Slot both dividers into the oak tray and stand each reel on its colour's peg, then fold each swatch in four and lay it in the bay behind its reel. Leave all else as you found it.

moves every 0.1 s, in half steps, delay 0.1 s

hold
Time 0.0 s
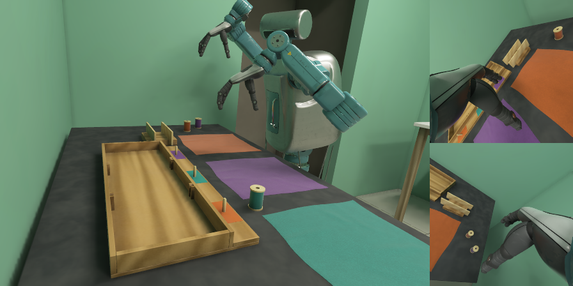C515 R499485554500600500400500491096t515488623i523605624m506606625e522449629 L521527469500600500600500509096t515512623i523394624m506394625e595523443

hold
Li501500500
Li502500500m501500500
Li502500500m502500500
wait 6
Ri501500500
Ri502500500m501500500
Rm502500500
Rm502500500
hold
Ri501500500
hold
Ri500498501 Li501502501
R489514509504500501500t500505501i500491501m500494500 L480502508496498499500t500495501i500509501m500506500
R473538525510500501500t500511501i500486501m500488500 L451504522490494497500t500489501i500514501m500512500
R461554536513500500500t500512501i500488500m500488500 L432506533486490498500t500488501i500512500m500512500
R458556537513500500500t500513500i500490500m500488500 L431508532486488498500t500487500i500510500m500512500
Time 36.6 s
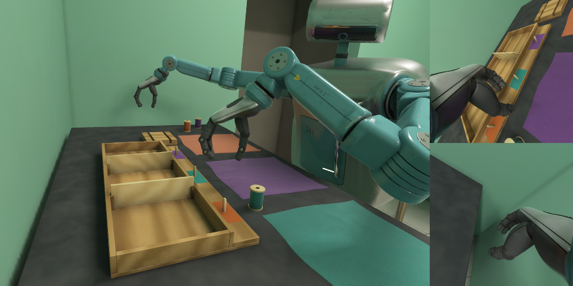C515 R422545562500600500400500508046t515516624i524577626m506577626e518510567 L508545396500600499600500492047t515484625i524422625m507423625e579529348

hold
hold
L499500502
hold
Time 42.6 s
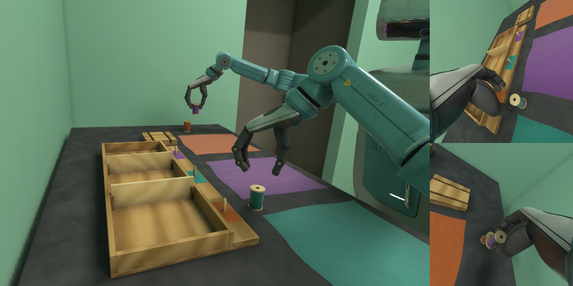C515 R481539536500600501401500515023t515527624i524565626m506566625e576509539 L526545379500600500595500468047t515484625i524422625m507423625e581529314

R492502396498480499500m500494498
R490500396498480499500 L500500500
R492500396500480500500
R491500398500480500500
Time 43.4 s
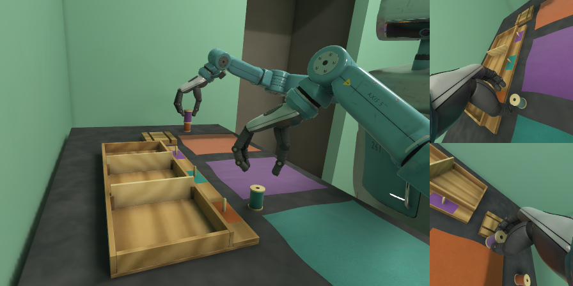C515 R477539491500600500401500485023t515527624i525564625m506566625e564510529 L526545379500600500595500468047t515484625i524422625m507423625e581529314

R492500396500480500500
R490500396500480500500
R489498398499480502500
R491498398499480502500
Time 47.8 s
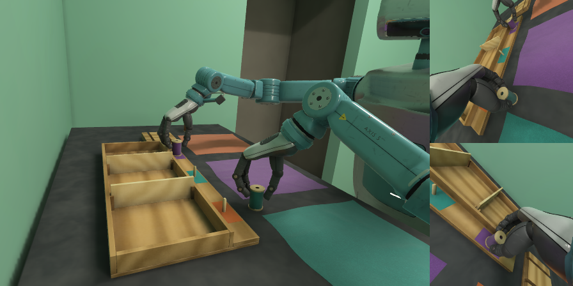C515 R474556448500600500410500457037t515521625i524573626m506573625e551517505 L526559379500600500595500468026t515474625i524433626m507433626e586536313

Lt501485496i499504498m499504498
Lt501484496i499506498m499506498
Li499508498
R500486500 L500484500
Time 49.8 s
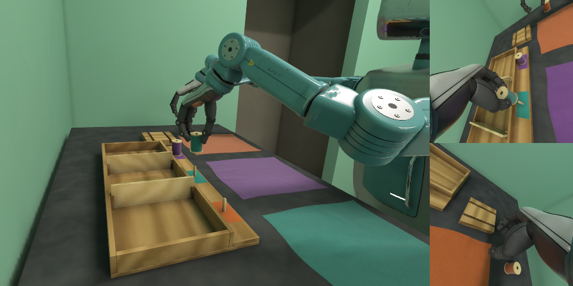C515 R473544513500600500400500499045t515517625i524577626m507577625e566511530 L491539408500600500586500449024t515471625i524432625m506433625e563516351

R498504602500520500500
R499504599500518500500
R498504590502518501500
R500502565502514501500
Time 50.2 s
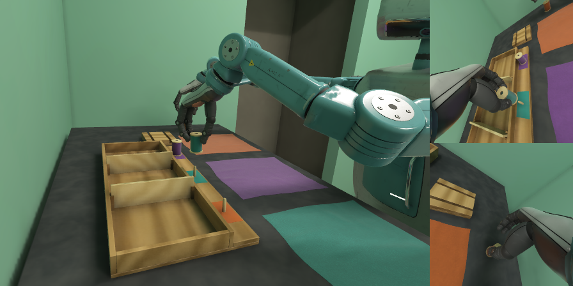C515 R473545535500600499401500514045t515517625i524577626m507577625e568511532 L491539407500600500586500449024t515471625i524432625m506433625e563516351

R500500532
R499500510
hold
hold
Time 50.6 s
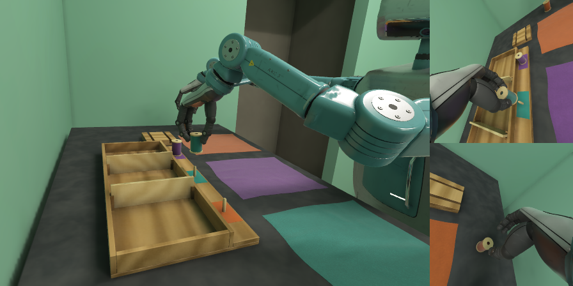C515 R473545542500600500402500518045t515517625i524577626m507577625e567510532 L491539407500600500586500449024t515471625i524432625m506433625e563516351

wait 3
L498498499
Lt500487496m500507497
hold
hold
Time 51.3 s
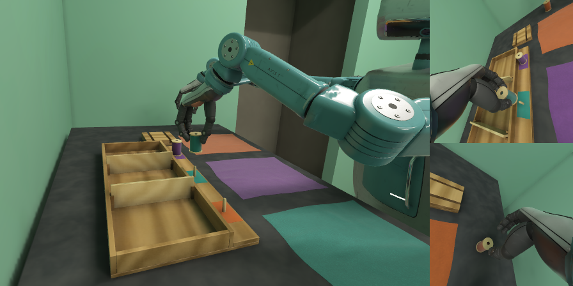C515 R473545542500600500402500518045t515517625i524577626m507577625e567510532 L491539407500600500586500449024t515471625i524432625m506433625e563516351

R500520500 L500522500
R500540500 L500542500
R500550500 L498542499
R500546500 L500532500
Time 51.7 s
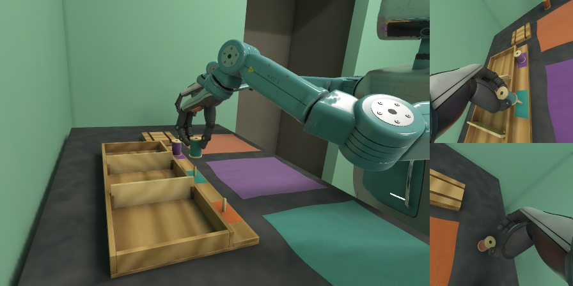C515 R473549542500600500402500518045t515517625i524577626m507577625e568512532 L491543407500600500586500449024t515472624i524433625m506433625e564519351

R500542500e503510503 L500524500
R500536500 L500522500
R500520500 L500522500
L500524500
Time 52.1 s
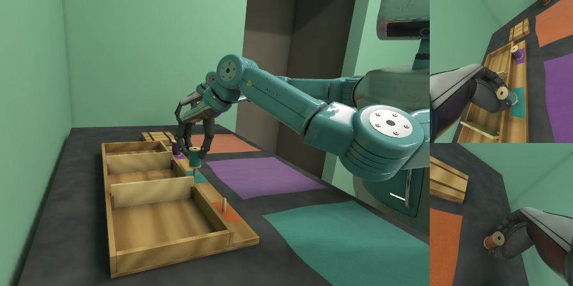C515 R473559542500600500402500518045t515517625i524577626m507577625e568515533 L491549407500600500586500449024t515472624i524433625m506433625e564522350

R500500500 L501528498e502510492
L501528498m500505498
L500518500
hold
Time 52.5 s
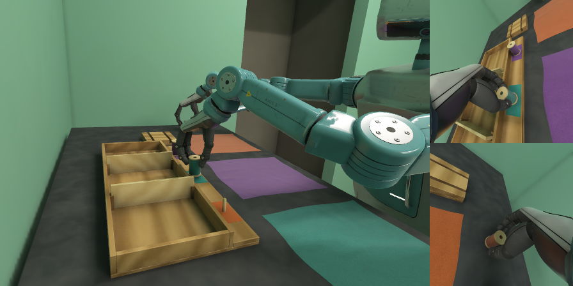C515 R473560542500600500402500518045t515517625i524577626m507577625e568516533 L491555407500600500586500449024t515472624i524433625m506433625e565525349

hold
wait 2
Rt500506500i500494500m500495500 Lt501493498i499504499m500503499
Lt500501500i500501500m500501500
Rt500506500i500494500m500495500 Li500499500m500499500
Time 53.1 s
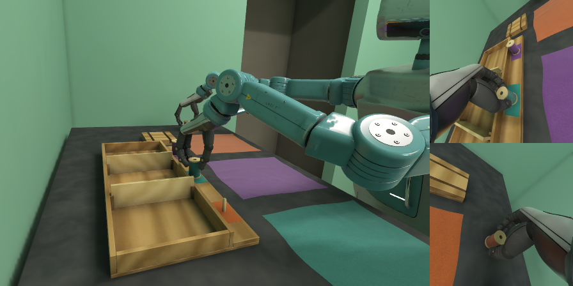C515 R473560542500600500402500518043t515518625i524576626m507576625e568516533 L491556407500600500586500449024t514472624i524432625m506433625e565525349

Rt500505500i500493500m500495500 Lt500501500i500498500m500498500
Rt500505500i500493500m500495500 Lt500501500i500497500m500497500
Rt500505500i500493500m500495500 Lt500502500i500497500m500497500
Rt500500499i500498500m500495500 Lt500508500i500493500m500493500
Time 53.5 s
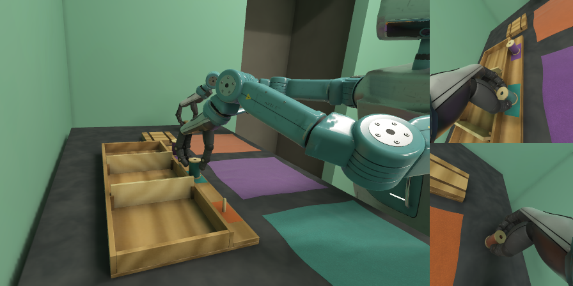C515 R473560542500600500402500518028t515524625i524567626m506569626e568516533 L491556407500600500586500449029t514474625i524430625m506431625e565525349

Rm500495500 Lt501507500i500496500m500495500
Ri500499499m500494500
Rt500503500i500496499m500499500
Rt500509499i500494499m500499499
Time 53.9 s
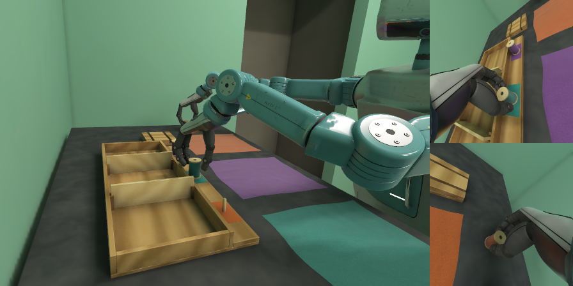C515 R473560542500600500402500518026t515523624i524566626m507564626e568516533 L491556407500600500586500449041t515481625i524425625m506425625e565525349

Rt501514497i499492498m500497497
R500484500t501515497m500495498 L500484500
R500454500i498491498m500494498 L500456500
R502426492t502514497 L501434485
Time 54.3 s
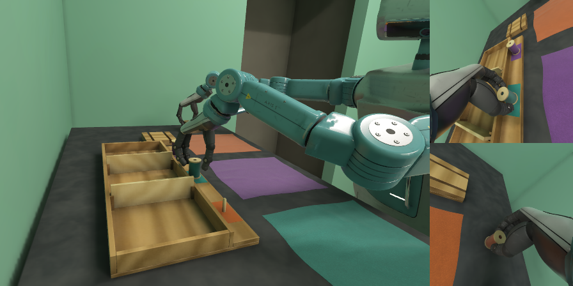C515 R473558542500600500402500518023t515525624i524564626m507563625e568515533 L491555407500600500586500449041t515481625i524425625m506425625e565525349

R505412478500498500500 L503432459
R509424453500492500500i499491497m499495498 L505450428
R515454421500484500500 L507476408
R521480404501480498500e511498510 L507494395
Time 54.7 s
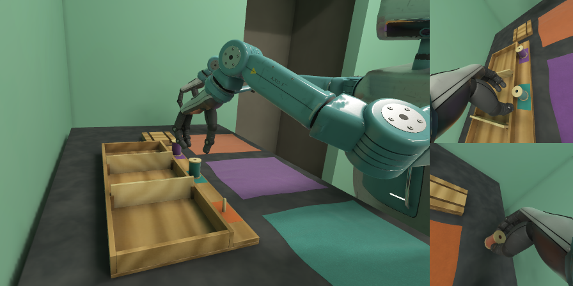C515 R474542536499600500401499516023t515525624i524564626m507563625e568510533 L492542399500600500586500449041t515481625i524425625m506425625e565519344

R522494396501478498500e508498507 L506500392
R522498394498478499500 L506500392
R522502394498480499500 L508502393
R522502396498480499500 L508500391e532498441
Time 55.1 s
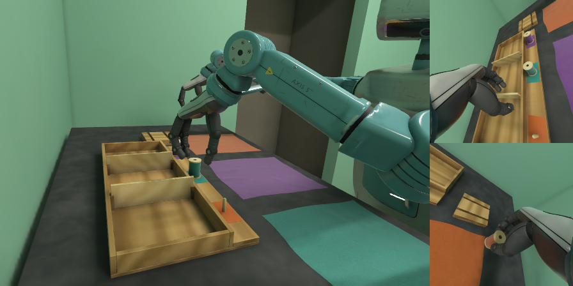C515 R478539515500600500400500500023t515525624i524564626m506563625e570510535 L493541376500600500586500449041t515481625i524425625m506425625e570521329

R522500394498478499500 L508500391e531494445
R522500394500478500500 L506500392
R522502396500480500500 L506502392500498500500
R520500395498480499500e475496473 L507500397
